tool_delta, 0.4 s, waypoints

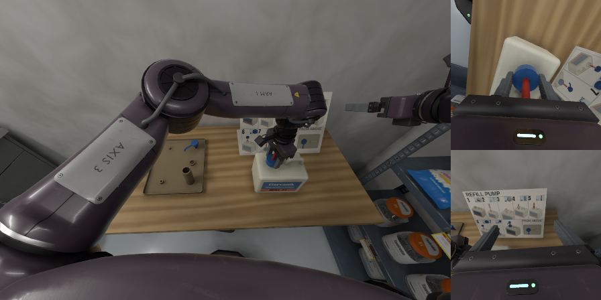R 417 271 380, -10 57 81, 99 0 12, 110. L 180 486 341, 0 100 0, -31 0 95, 49. Base. Camera 1512, 0 78 62, 100 0 0

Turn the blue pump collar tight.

R500500500 L500499500500500600492 B500500500
